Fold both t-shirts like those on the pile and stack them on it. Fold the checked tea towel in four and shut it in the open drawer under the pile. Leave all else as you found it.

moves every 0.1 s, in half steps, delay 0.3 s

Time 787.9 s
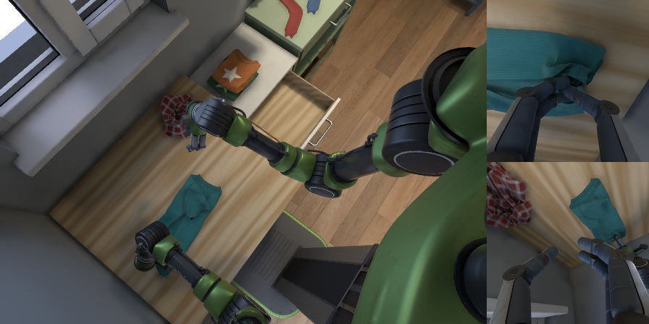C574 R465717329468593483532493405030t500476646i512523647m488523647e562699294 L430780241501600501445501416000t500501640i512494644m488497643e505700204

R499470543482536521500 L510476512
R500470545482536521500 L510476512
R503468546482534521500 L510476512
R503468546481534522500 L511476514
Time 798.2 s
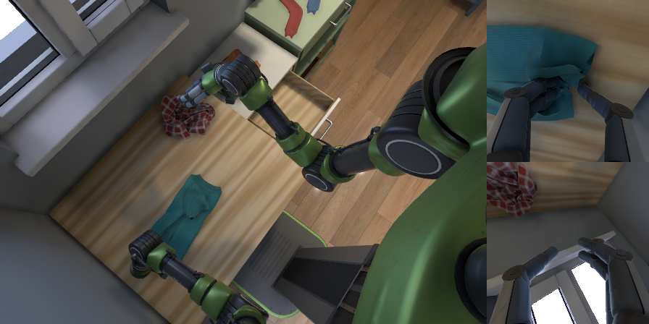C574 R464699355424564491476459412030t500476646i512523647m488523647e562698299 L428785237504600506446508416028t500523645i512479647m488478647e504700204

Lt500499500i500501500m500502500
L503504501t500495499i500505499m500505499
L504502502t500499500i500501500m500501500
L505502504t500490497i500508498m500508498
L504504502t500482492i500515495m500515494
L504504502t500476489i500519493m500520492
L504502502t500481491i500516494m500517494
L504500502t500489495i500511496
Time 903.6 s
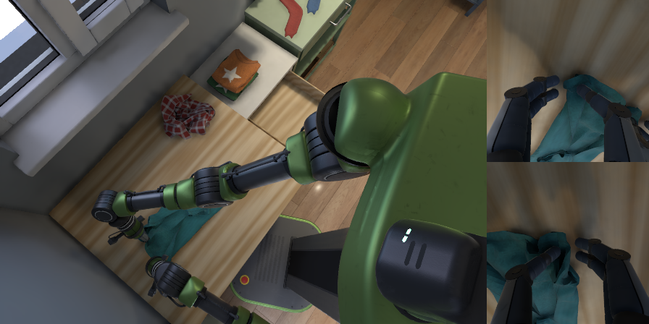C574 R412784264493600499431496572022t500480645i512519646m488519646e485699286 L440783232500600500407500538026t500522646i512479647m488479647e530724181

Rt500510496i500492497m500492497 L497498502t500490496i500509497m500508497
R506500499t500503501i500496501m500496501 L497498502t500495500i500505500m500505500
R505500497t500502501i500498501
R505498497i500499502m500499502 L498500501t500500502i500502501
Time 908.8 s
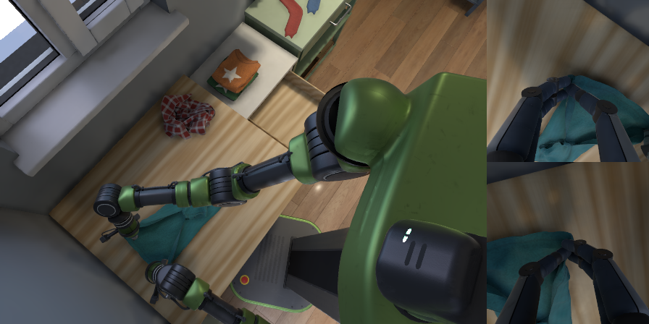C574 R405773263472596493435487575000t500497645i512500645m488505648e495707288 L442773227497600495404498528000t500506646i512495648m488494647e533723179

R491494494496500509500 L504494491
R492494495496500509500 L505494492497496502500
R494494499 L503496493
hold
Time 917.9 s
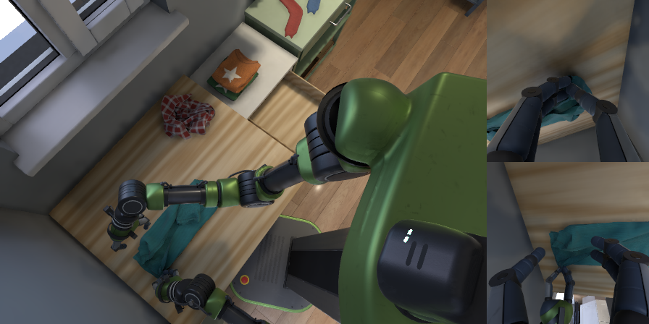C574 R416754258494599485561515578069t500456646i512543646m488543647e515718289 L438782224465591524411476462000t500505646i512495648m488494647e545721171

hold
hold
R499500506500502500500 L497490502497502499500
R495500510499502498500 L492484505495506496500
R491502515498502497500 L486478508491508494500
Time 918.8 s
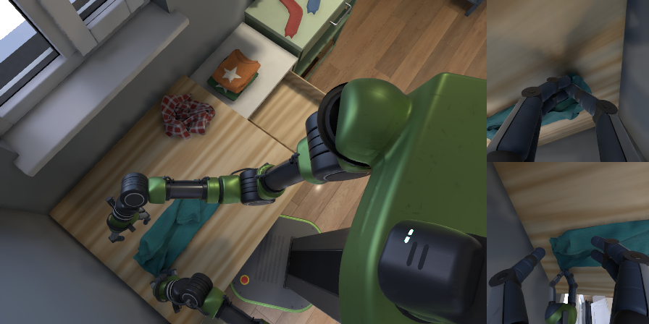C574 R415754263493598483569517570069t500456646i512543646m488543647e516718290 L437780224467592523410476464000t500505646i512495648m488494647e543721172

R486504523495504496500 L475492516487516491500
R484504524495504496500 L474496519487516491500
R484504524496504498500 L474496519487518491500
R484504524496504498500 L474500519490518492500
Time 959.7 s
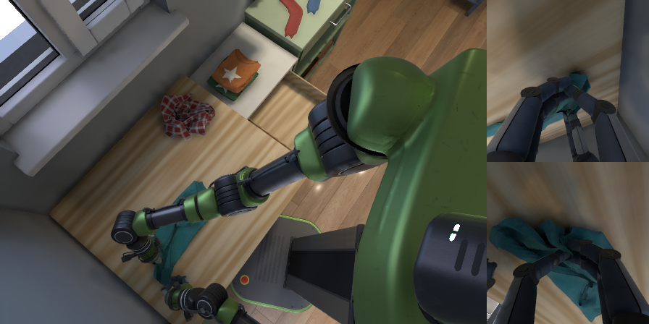C574 R430781247503600501453501589000t500495641i512506644m488506644e500697281 L446778219464590525410473466000t500502645i512497646m488498647e552706167

Lt500503500m500498500
Lt500502500i500500501m500499500
Rt500516492 Li500501500m500499500
Ri500486493 Lt500501500
hold
Rt500516491m500486493
R501496502i500485493
R498486501499500503500 L501496502497502499500
R497476502499498506500 L502494503494504499500m500498500
R495470503497498507500 L500492504493506497500t500502500
R492468505498498508500 L500492504491508496500
R488468507496498509500 L499492503491508496500i500499500
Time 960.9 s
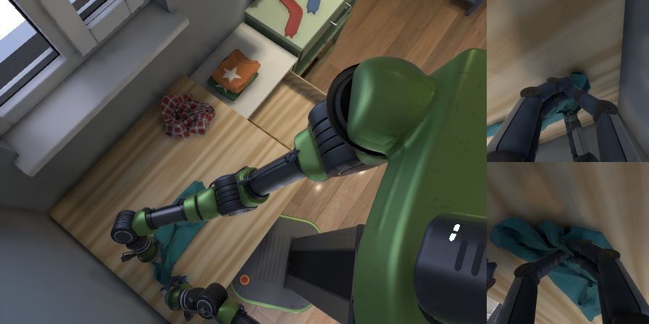C574 R430780247503600501454501589000t500495641i512506644m488506644e500697281 L446778219464590524410473466000t500503644i512497646m488498646e552706167

R485470510496498509500 L499492503490508495500
R484476512496496509500 L500490504490508495500m500497501
R482480513499494510500 L500490504490510495500
R480484517499494510500 L500490504491510496500t500502500
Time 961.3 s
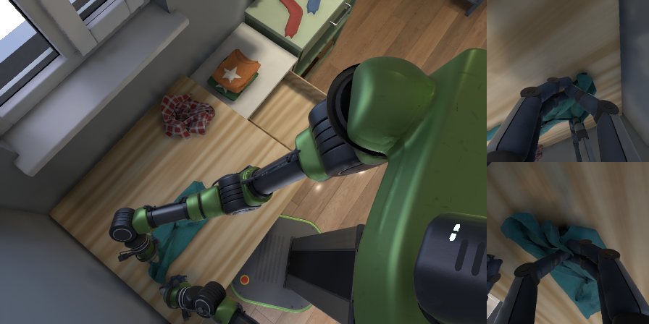C574 R428776248499600500453500588000t500495641i512506644m488506644e503699282 L446777220466592522408473471000t500504643i512497646m488498645e550706167

R476484518499494510500 L499490503491510496500
R474486519498494508500 L499490503491508496500
R472488520498494508500 L500490504490508495500
R473492521498494508500 L500492504492508495500
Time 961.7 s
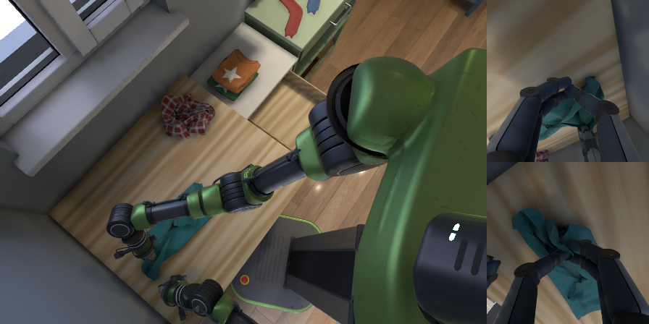C574 R425771250492600498450498586000t500495641i512506644m488506644e503699283 L446775220471594517406475478000t500504643i512497646m488497645e549707168

R473492521498494508500 L499492503492508495500
R474494519498494508500 L499492503493506497500
R479496515 L499492503493504497500
R488498510500498504500 Lm500501500
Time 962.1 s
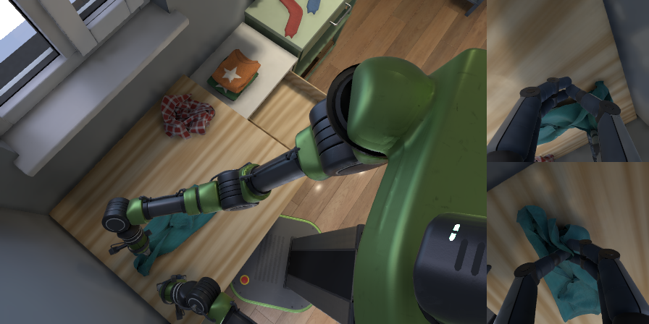C574 R420770254488599497447496585000t500496641i512506644m488506644e501698284 L446774221474596513404476485000t500505643i512497646m488495646e548707169

hold
R501498502
hold
Lt500500501i500501500
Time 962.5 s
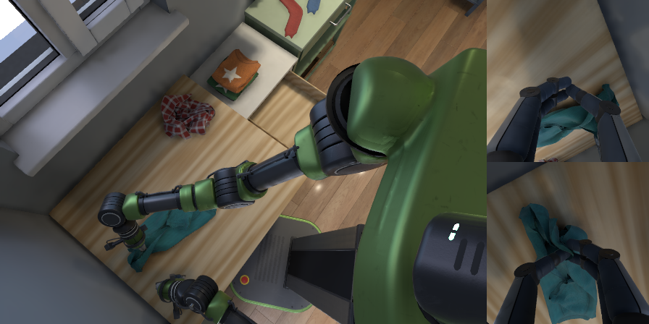C574 R416769256484599495445495583000t500496641i512506644m488506644e499697285 L445773221476596511403477488000t500505643i512497646m488495646e546708169

L503500501t500499501
Lm500501500
hold
R501498502498508497500 L493494504499500503500t500504500i500496500m500497500
R499498506500518493500 L484490508499500506500t500514501i500486501m500487501
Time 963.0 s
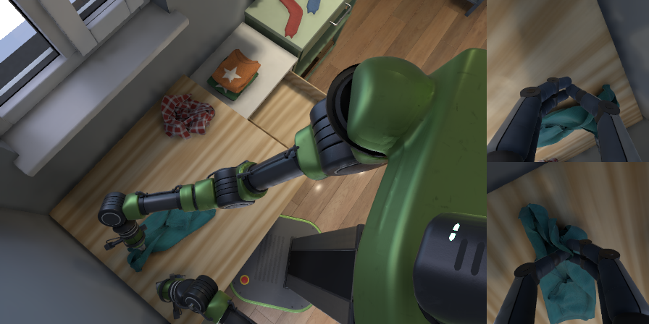C574 R415769256483599496445494583000t500496641i512506644m488506644e499697285 L445773221476597510403478488000t500505644i512497646m488495646e546708169

R498498508500526488500 L471484514499500510500t500522501i500481501m500484500
R497498511500532486500 L465482515499500513500t500520501i500480500m500480500
R499498510500536486500 L460478516499500513500i500486500
R500498512502538485500 L460478516499500513500
R499498510500536486500 L463480516500500512500i500497500m500497500
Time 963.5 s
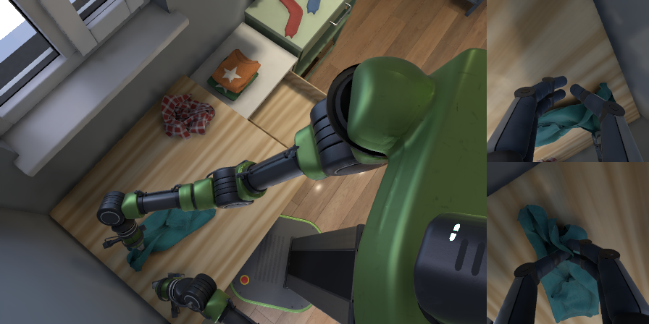C574 R415769257487599497452496588000t500496641i512506644m488506644e498696285 L443772222474596510404475488012t500516645i512487647m488487647e545708170

R499498510500532486500 L466482514499500510500
R500498507499522491500 L478488509500500507500t500499500
hold
Rt500516491
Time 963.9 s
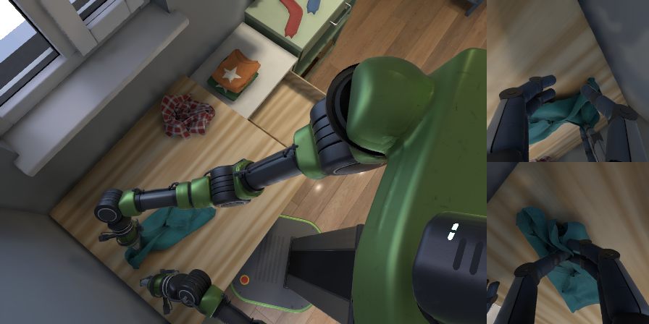C574 R415769259496600499472499596000t500496641i512506644m488506644e496695286 L435768225467594510406468489038t500528645i512474647m488473647e541709173

hold
L503498501
hold
hold
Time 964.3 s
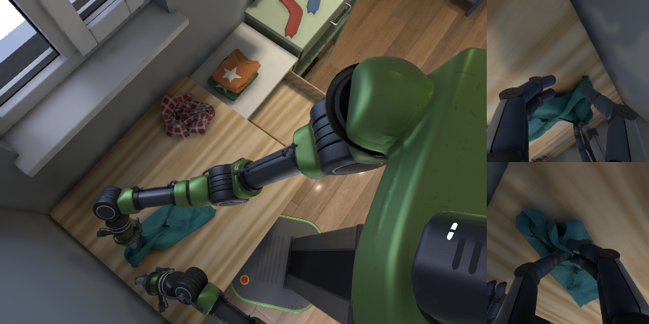C574 R414769260500600499481501598000t500496641i512506645m488506644e495695286 L432767226464593509407465489037t500528645i512474647m488473647e540710174

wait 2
R502498503501496502500 L494502506499502498500i500501500m500501500
R503498505501490502500 L484504512497504495500t500496499i500504499m500503499
R504500507501484502500 L474508519496506493500t500499500i500501500m500501500
R503500508499482503500 L469510522495506492500t500496499i500503499m500503499
R504500510499480503500 L465512524494508490500t500501501i500499501m500500501
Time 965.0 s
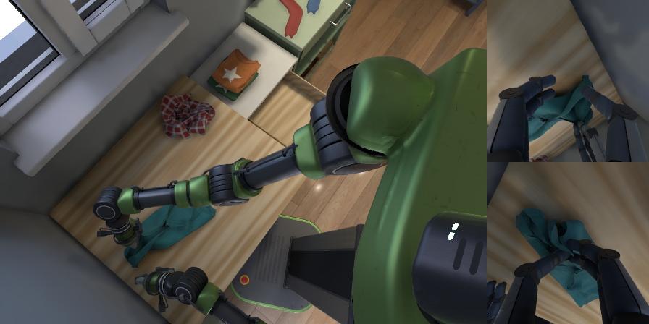C574 R414769260500600499481501598000t500496641i512506645m488506644e496695286 L432767226464593509407465489037t500528645i512474647m488474647e539710174

R505498511500478504500 L464512525494508490500
R505498511500478504500 L464512525492508491500t500501501
R505498511500478504500 L464512525494508490500
R505500508500478504500 L465512524494508490500
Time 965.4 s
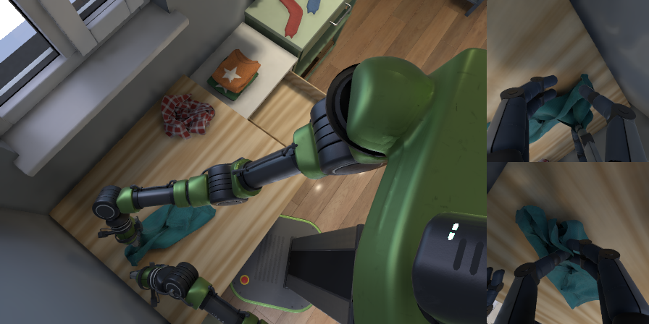C574 R415769261498600499471500596000t500496641i512506645m488506644e495694287 L427769230469595508405469493032t500525645i512476646m488476646e533711179

R505500508500478504500 L465512524494508490500
R503500508499482503500 L471512521495508492500
R503500508499484503500 L474508519496506493500
R503498505 L483504511497504495500
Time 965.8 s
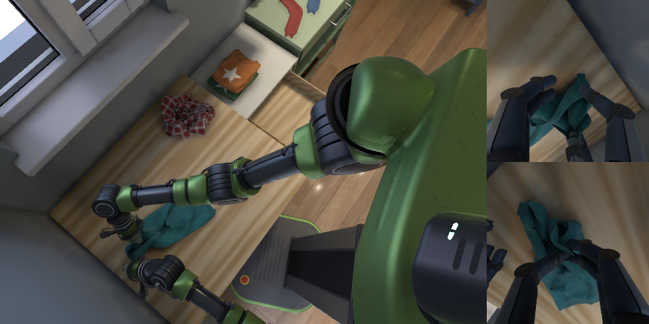C574 R415769263495600499458499591000t500496641i512506644m488506644e495694287 L420771234475597505403475499034t500526646i512475647m488475647e524711185

hold
hold
hold
L499506506
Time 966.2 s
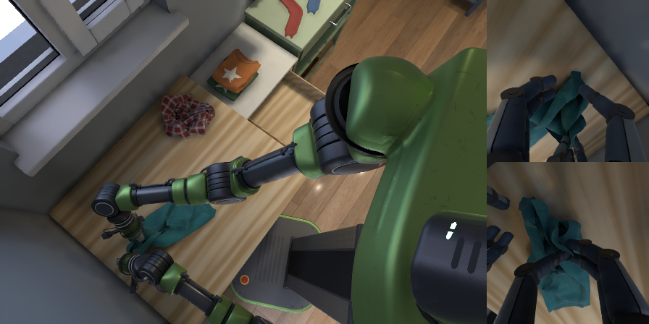C574 R415770264494600498449498586000t500496641i512506644m488506644e494694287 L415773237480598503402480504034t500526646i512475647m488475647e517711189

L493514511
L491524515
L490528514
L492532510
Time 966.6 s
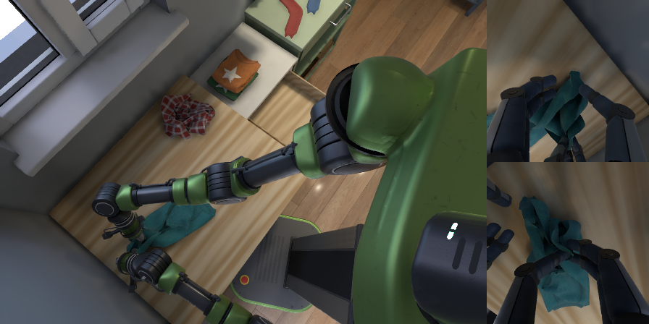C574 R415769264494600498449498586000t500496641i512506644m488506644e494694287 L415774238481598503402481504034t500526646i512475647m488475647e516711190

L496532505
L498530504
L500528500
L500518500
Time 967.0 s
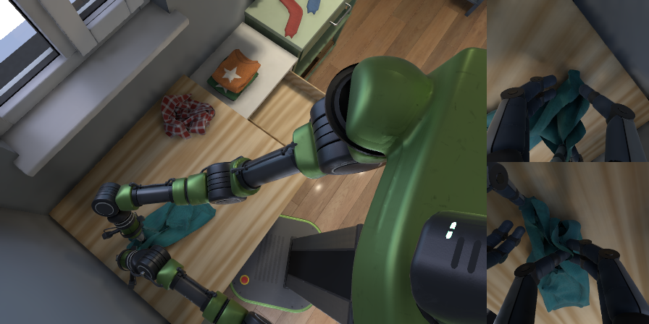C574 R415770264494600498449498586000t500496641i512506644m488506644e494694287 L413778240481598502402481504034t500526646i512475647m488475647e513710192

hold
hold
hold
hold
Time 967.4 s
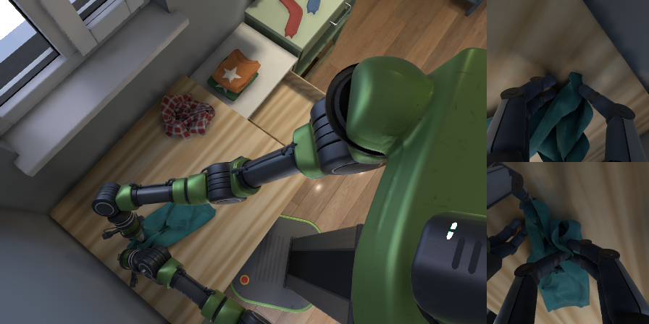C574 R415769264494600498449498586000t500496641i512506644m488506644e494694287 L413784240481598503402481504034t500526646i512475647m488475647e511710193

hold
L503500501
L502502499
L502504499
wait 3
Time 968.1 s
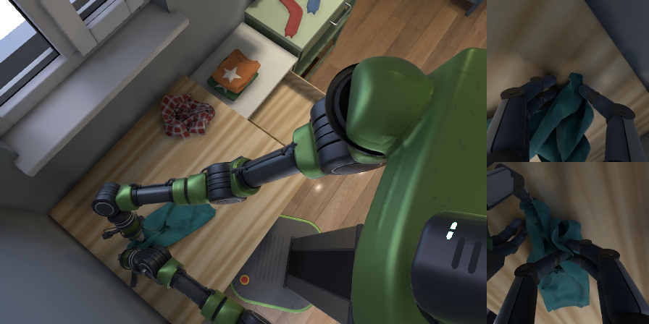C574 R415769264494600498449498586000t500496641i512506644m488506644e494694287 L413784240481598503402481504034t500526646i512475647m488475647e511710193

L500502500i500500499
hold
Lm500500499
hold
Li500500501
Lm500499500
hold
L502502499500500500500i500499501
L500502500500500496500
L500502500501500490500
L497504499500500486500
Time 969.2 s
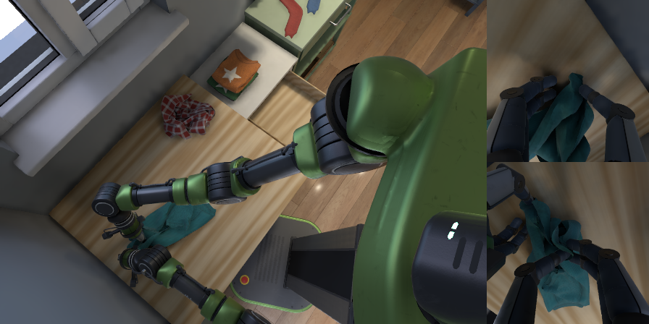C574 R415769264494600498449498586000t500496641i512506644m488506644e494694287 L412784240481598503402481504033t500526646i512475646m488475646e511710193

L499502498500500486500
L500502500500500488500
hold
Li500498501
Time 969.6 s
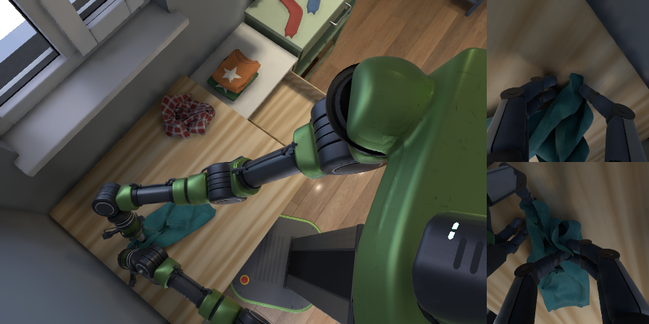C574 R415769264494600498449498586000t500496641i512506644m488506644e494694287 L412785240486599503401486504033t500526646i512476646m488475646e509709194

hold
hold
Lt500498499i500501500
Lt500493498i500504499m500504499
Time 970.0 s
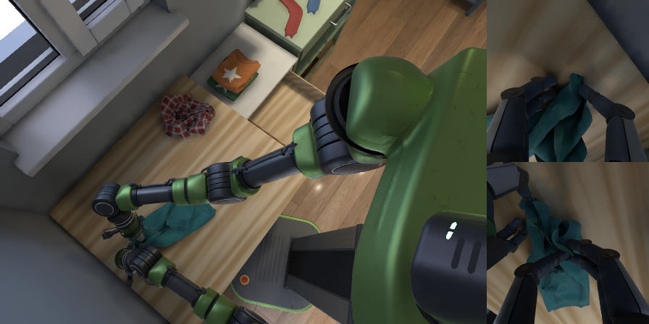C574 R415769264494600498449498586000t500496641i512506644m488506644e494694287 L412785240491600502401491504033t500526646i512476646m488475646e507709195

L500502500t500488496i500509497m500508498
Lt500485495i500511497m500511497
Lt500490497i500509498m500509498
Lt500497500i500504500m500504500
Lt500502502i500500501m500500501
L502500499t500503503m500498502
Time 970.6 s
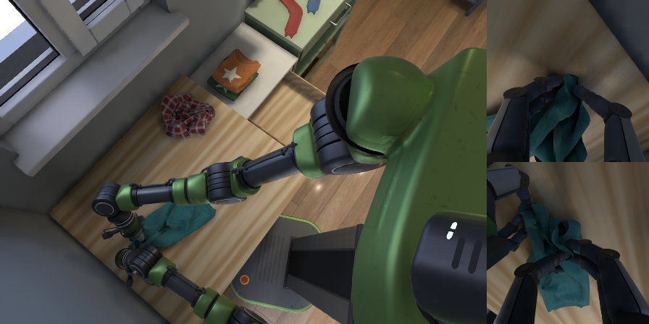C574 R415770264494600498449498586000t500496641i512506644m488506644e494694287 L412785240491600502401491504021t500518643i512481645m488479645e507709195

L502502499t500503502i500498501
Li500498501
L503504501t500502501m500499501
Lt500502501
L503502501t500503501i500498501m500498501
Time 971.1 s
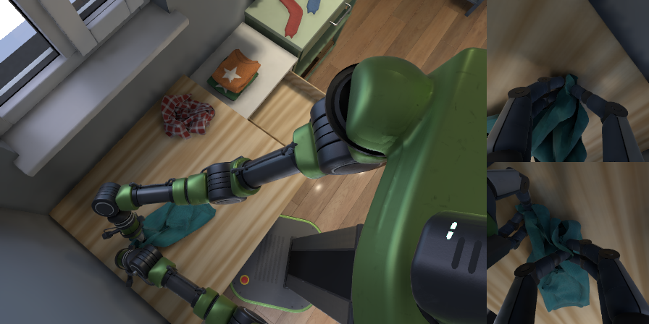C574 R415769264494600498449498586000t500496641i512506644m488506644e494694287 L412785240491600502401491504013t500515644i512485645m488483645e507709195

hold
Lt500502501
L500502500t500503501i500496501m500497501
Lt500504501i500495501m500496501
Li500494501
Lt500504500
Li500494502m500496502
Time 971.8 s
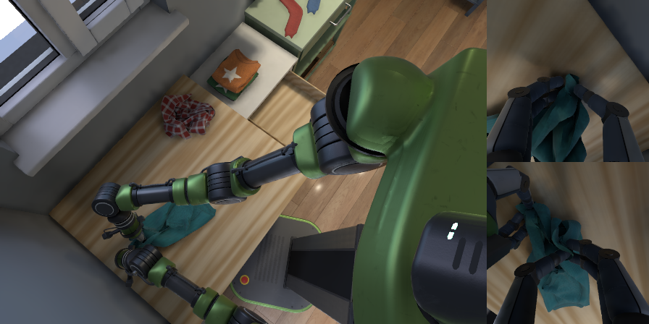C574 R415769264494600498449498586000t500496641i512506644m488506644e494694287 L412785240491600502401491504017t500518645i512485645m488483645e506709195

L504502500t500498500i500498501m500499501
L503502501t500492498i500503500m500503500
Lt500486496i500508498m500508498
L502502499t500485494i500510497m500510497
Lt500485494i500512496m500512496
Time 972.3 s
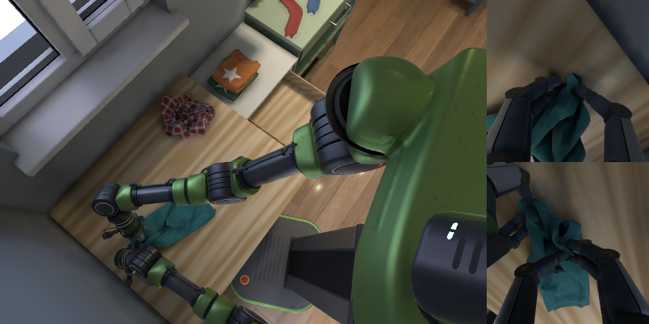C574 R415769264494600498449498586000t500496641i512506644m488506644e494694287 L411785240491600502401491504021t500521645i512482646m488482646e506709195

L500498500t500491497i500508498
L500498500t500498500i500503500m500503499
L500500500t500501502i500501501m500501501
L500502500t500503502i500500501m500500501
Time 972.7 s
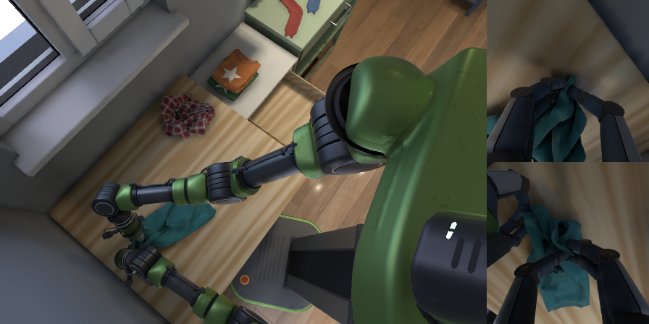C574 R415770264494600498449498586000t500496641i512506644m488506644e494694287 L411786240491600502401491504000t500506641i512490644m488490644e506709195

Lt500503502i500499501m500499501
L502504499t500503502m500499501
Lt500503502i500498501m500498501
L502502499t500503502
Lt500504502i500497501m500498501
L500502500t500500502i500501501m500502501
Li500501502
Lt500499502
L502502499t500498501i500503501m500504501
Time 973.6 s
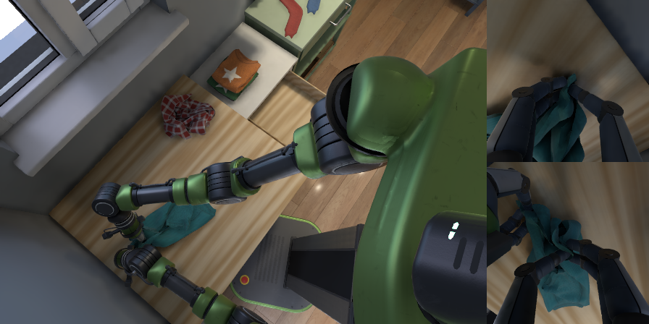C574 R415769264494600498449498586000t500496641i512506644m488506644e494694287 L411785240491600502401490504003t500509644i512490645m488489645e506709196

Lt500497500i500504500m500504500
L502502499t500496500i500505500m500505500
Lt500499500i500506500m500507499
hold
Lt500500499i500507499m500508499
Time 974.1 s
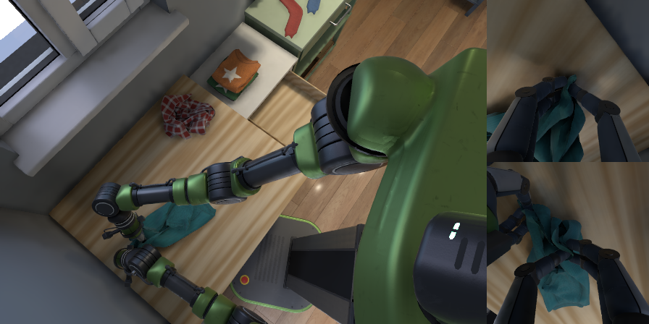C574 R416769264494600498449498586000t500496641i512506644m488506644e494694287 L411785240490600502401490504000t500508645i512491647m488490647e506708196

L502502499t500497499i500503499m500504499
Lt500487494i500510495m500510495
Lt500477488i500516491m500517490
Lt500471483i500522488m500522487
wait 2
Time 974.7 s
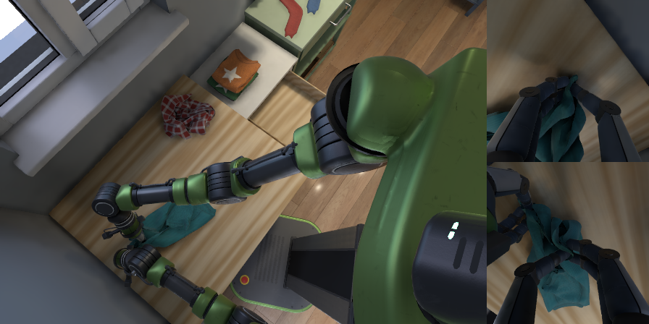C574 R415769264494600498449498586000t500496641i512506644m488506644e494694287 L411785240491600502401491504000t500510646i512494647m488493648e506709196

Lt500475485
hold
L500502500
hold
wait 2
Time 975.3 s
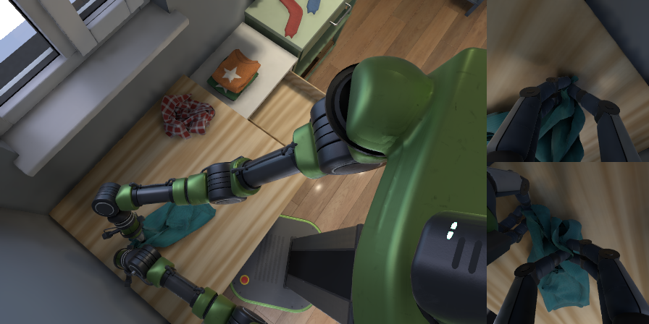C574 R415769264494600498449498586000t500496641i512506644m488506644e494694287 L411785240491600502401491504000t500507645i512496646m488495647e506709195

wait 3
L503488501
L504478500
L506468499501498502500
L510466496
R503498501 L515466493
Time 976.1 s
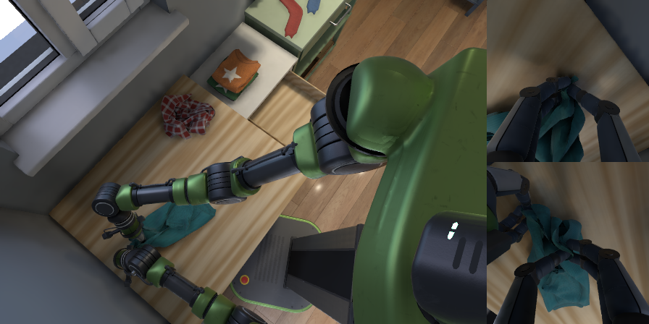C574 R415769264494600498449498586000t500496641i512506644m488506644e494694287 L411785240491600502401491504000t500507645i512496646m488495647e506709195

L517468494499500503500
L521470492499502503500
L524474490
L528476487501504502500
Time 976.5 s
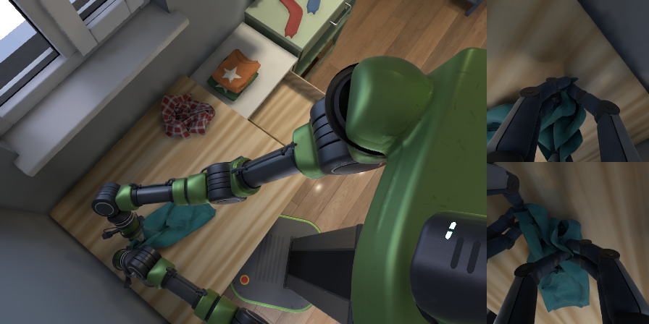C574 R415769264494600498449498586000t500496641i512506644m488506644e494694287 L412780240490599503401490503000t500507645i512496646m488495647e508709194

L531478485499504503500
L533482484
L536486482499502503500
L534490483501502502500
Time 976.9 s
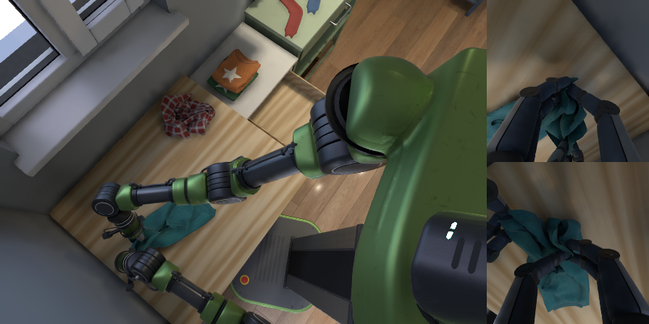C574 R415769265494600498449498586000t500496641i512506644m488506644e494694287 L416775238489599503401489505000t500507645i512496646m488495647e513710191

L530492484501502502500
L521496489
hold
hold
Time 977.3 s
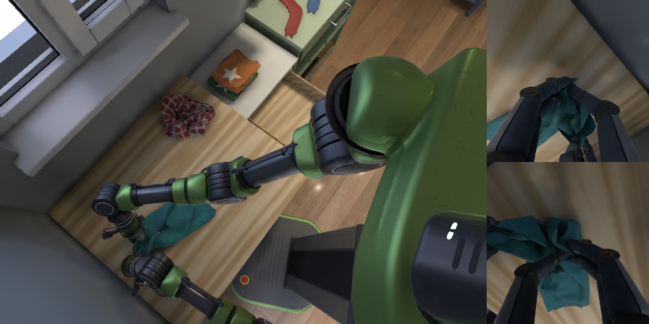C574 R415769265494600498449498586000t500496641i512506644m488506644e494694287 L421772235487599503401487506000t500507645i512496646m488495647e520711187

hold
hold
hold
hold
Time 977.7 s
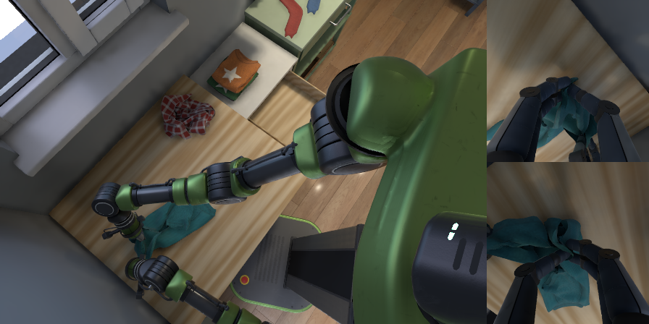C574 R415769265494600498449498586000t500496641i512506644m488506644e494694287 L424772234487599503401487507000t500507645i512496646m488495647e522711186

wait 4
R500498500501498502500 L503498498
R497498502500498504500 L508496495498500501500
R495496503499498506500 L512496493
R496496505499498506500 L515496493498502501500
R496496505499498506500 L513496494497502499500
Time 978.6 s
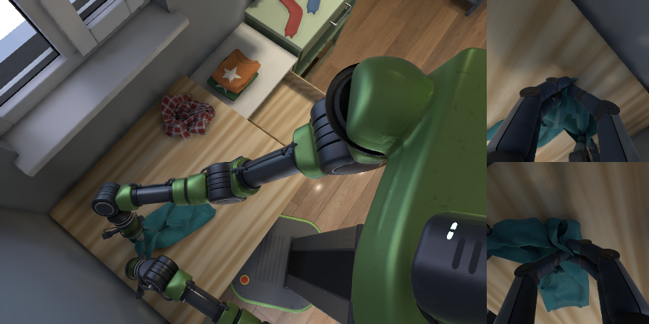C574 R415770265493600499448498586000t500496641i512506644m488506644e494694287 L424772234487599503401487507000t500507645i512496646m488495647e522711186

R496498505499498506500 L515496493
R496498505499498506500 L514496492496500500500
R496498505499498506500 L514496492
R496496505499498506500 L512496493
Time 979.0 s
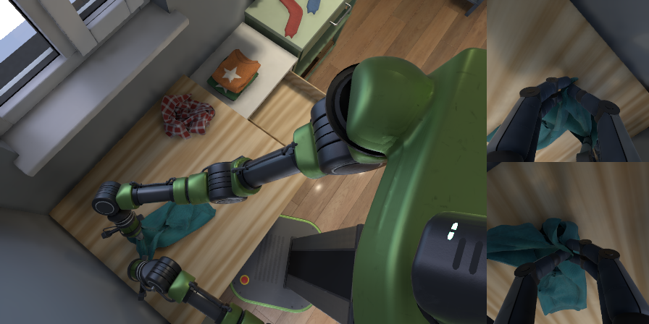C574 R414769265490599498447497585000t500496641i512506644m488506644e495694288 L426771232487599502401487508000t500507645i512496646m488495647e524711184

R496496505500498507500 L512496493497502499500
R493496504500498507500 L514498492
R493498504500498507500 L514498492497502499500
R494496506499498506500 L515496490497500499500
